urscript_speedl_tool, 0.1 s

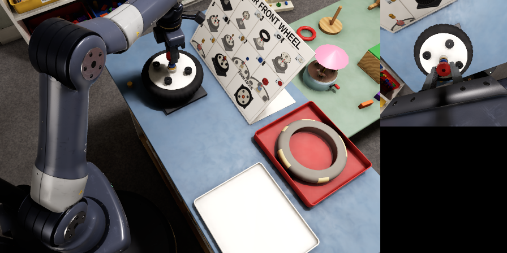R -55 685 622, -1 100 0, 39 0 -92, 33. Base. Camera 843, 0 88 47, 100 0 0

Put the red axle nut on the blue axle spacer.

speedl(in_tool([-0.003, -0.006, 0.028, 0.00, 0.00, 0.00]), a=5)
rq_move(254)
set_base([0.000, 0.000, 0.00])
